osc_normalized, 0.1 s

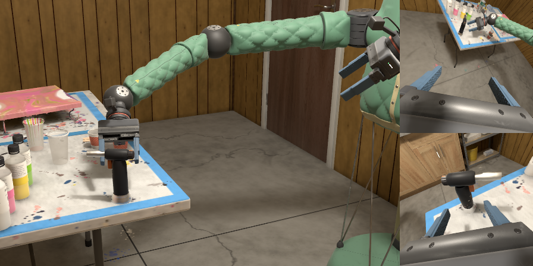R 1066 -2 91, 23 80 -55, 96 -28 0, 79. L 620 346 334, 54 -53 -65, -56 -80 19, 110. Camera 1387 1270 629, -38 -86 -34, -92 40 0

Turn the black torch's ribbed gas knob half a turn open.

[0.004, 0.002, -0.001, 0.000, 0.000, 0.001, -0.44, -0.001, 0.002, 0.000, 0.000, 0.000, 0.001, -1.00]
